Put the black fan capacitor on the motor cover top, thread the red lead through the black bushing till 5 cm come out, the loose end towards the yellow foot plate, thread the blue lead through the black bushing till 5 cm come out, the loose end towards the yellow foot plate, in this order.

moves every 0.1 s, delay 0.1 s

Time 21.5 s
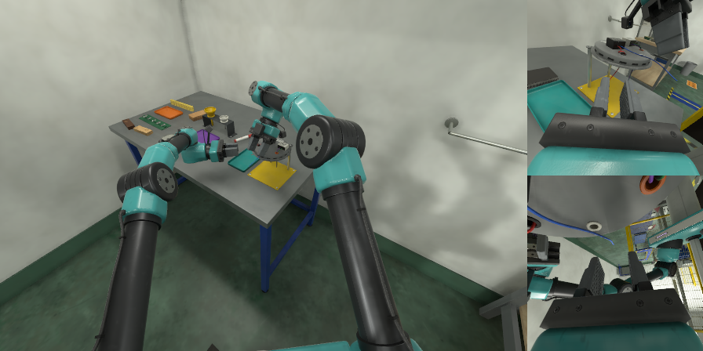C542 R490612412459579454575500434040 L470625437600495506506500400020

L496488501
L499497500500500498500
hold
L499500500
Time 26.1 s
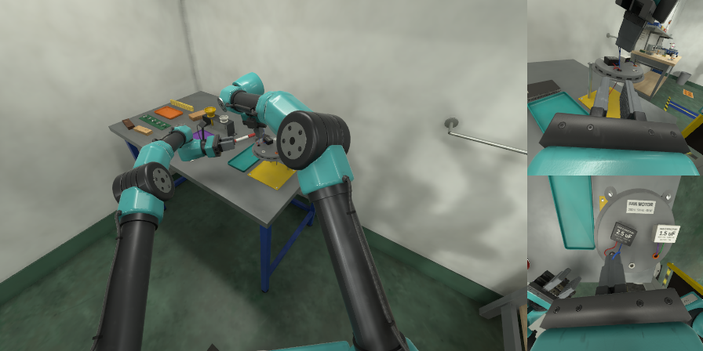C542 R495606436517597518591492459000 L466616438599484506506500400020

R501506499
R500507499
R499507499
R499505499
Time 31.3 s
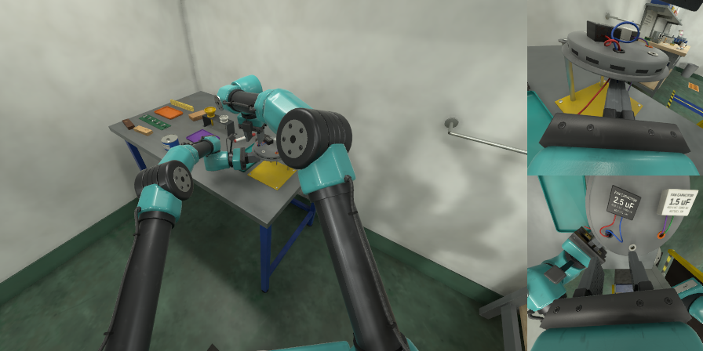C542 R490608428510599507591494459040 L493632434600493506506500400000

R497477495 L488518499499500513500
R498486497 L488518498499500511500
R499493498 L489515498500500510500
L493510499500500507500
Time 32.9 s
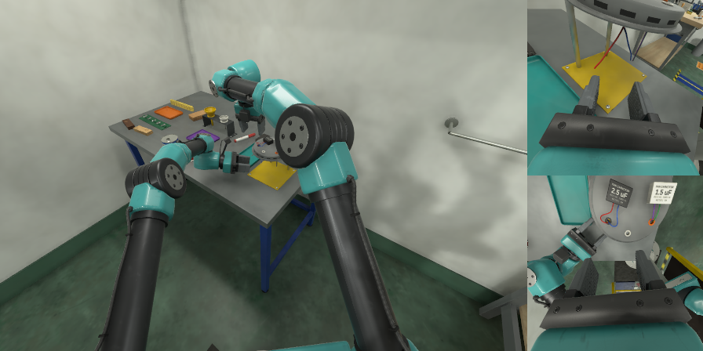C542 R488596425510599507591493458060 L480641433598517506506500400051

L476483499501500487500
L479482499501500486500
L481482499501500486500
L484485499501500488500
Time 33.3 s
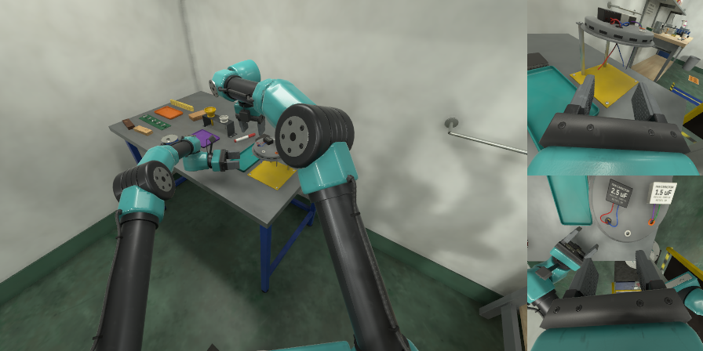C542 R488596425510599507591493458060 L470634432600498506506500400060

L489490500500500492500
L495495500500500496500
hold
hold
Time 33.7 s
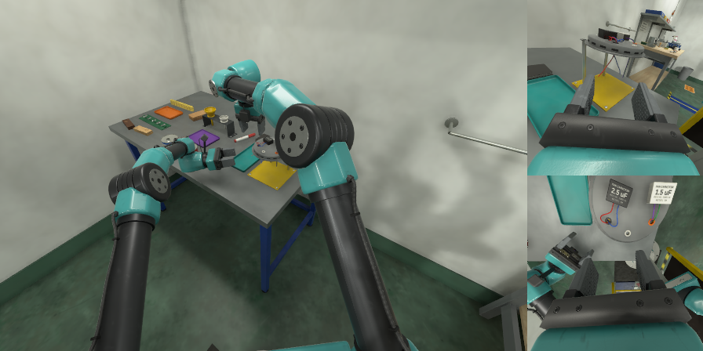C542 R488596425510599507591493458060 L466630432599488506506500400060

hold
hold
hold
hold
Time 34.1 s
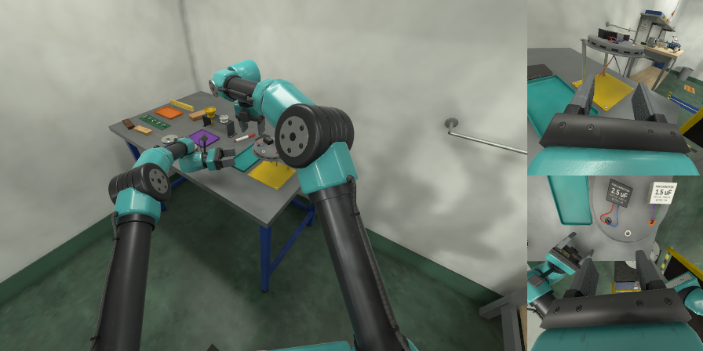C542 R488596425510599507591493458060 L466630432599488506506500400060

hold
hold
hold
hold
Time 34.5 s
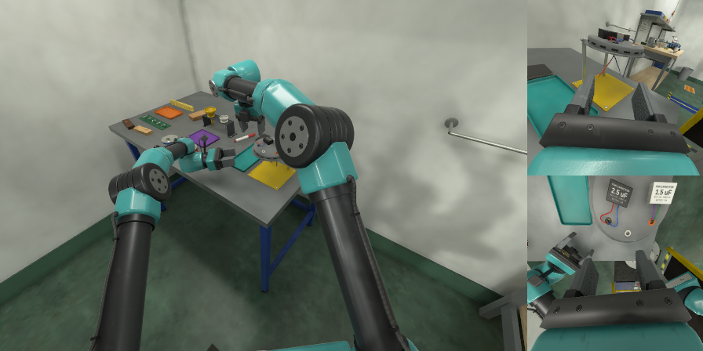C542 R488596425510599507591493458060 L466630432599488506506500400060

done
